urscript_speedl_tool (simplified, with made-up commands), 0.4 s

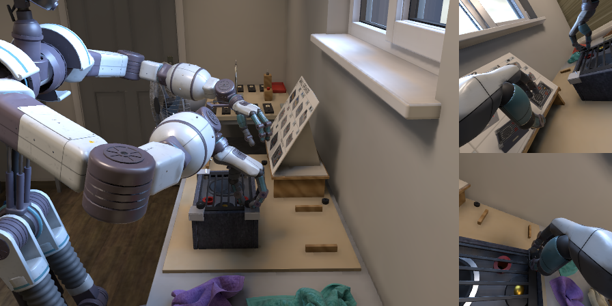R 38 580 1108, 4 100 0, 94 -3 -34, 13, tips 21 41 153, 33 75 155, 9 75 154. L 93 554 1548, 31 88 -35, -57 47 67, 58, tips 22 -18 153, 34 -97 155, 9 -97 155. Base. Camera 1588, -1 37 93, 100 3 0

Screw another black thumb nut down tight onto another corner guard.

right: speedl(in_tool([0.003, -0.002, 0.000, 0.01, -0.01, 0.63]), a=5)
right: rq_move(255)
right: set_thumb([0.000, 0.000, 0.000])
right: set_index([0.000, 0.000, 0.000])
right: set_middle([0.000, 0.000, 0.000])
left: speedl(in_tool([0.000, 0.000, 0.000, 0.00, 0.00, 0.00]), a=5)
left: rq_move(130)
left: set_thumb([0.000, 0.000, 0.000])
left: set_index([0.000, 0.000, 0.000])
left: set_middle([0.000, 0.000, 0.000])
set_base([0.000, 0.000, 0.000])
